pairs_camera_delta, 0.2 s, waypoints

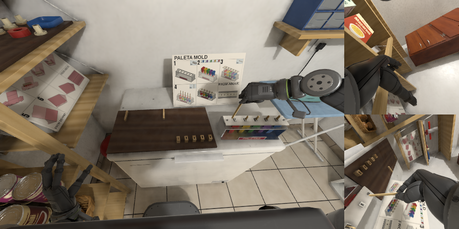R 278 -51 494, -7 19 98, -99 -17 -3, 0, tips 12 32 105, 15 42 105, 5 38 55, -8 36 48, -18 35 43. L -280 143 363, 10 -80 59, 30 59 75, 81, tips 13 10 103, 18 -89 104, 3 -90 105, -11 -90 102, -24 -88 86. Base. Head -3 50. Camera 585, 0 -64 -77

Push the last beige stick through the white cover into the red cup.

R: position x=+26 y=-2 z=+7 rotation rx=+0.0 ry=+0.5 rz=+0.0 thumb thumb_x=+1 thumb_y=+9 thumb_z=-3 index index_x=+0 index_y=-5 index_z=-2 middle middle_x=+0 middle_y=+0 middle_z=+0 ring ring_x=+0 ring_y=+0 ring_z=+0 little little_x=+1 little_y=-1 little_z=+1 | L: position x=+0 y=+0 z=+0 rotation rx=-0.1 ry=+0.0 rz=-0.1 thumb thumb_x=+0 thumb_y=+0 thumb_z=+0 index index_x=+0 index_y=+0 index_z=+0 middle middle_x=+0 middle_y=+0 middle_z=+0 ring ring_x=+0 ring_y=+0 ring_z=+0 | base forward=+0 left=+0 turn_left=+0.1 | head pan=+0.2 tilt=+0.0
